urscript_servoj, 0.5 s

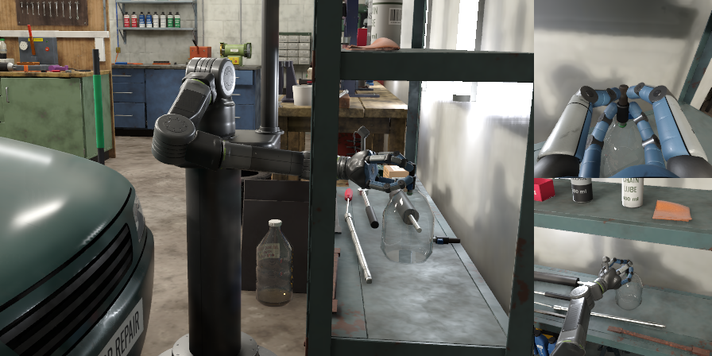R joints 14 113 68 115 -44 -42 59, 333 543 813, 38 92 4, 68 -25 -69, 20, tips 0 -15 146, 18 0 146, 1 20 147, -20 -1 146. Camera 1774 351 1110, -97 -10 -22, -11 99 1
servoj([0.2477, 1.9636, 1.1867, 2.0095, -0.7594, -0.7248, 1.0361])
rq_move(222)
set_thumb([0.000, -0.015, 0.146])
set_index([0.018, 0.000, 0.146])
set_middle([0.001, 0.020, 0.147])
set_ring([-0.020, -0.001, 0.146])

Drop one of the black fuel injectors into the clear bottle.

servoj([0.2332, 1.9342, 1.1689, 2.0049, -0.7685, -0.7453, 1.0761])
rq_move(217)
set_thumb([0.000, -0.017, 0.146])
set_index([0.019, 0.000, 0.146])
set_middle([0.001, 0.023, 0.147])
set_ring([-0.022, -0.001, 0.146])
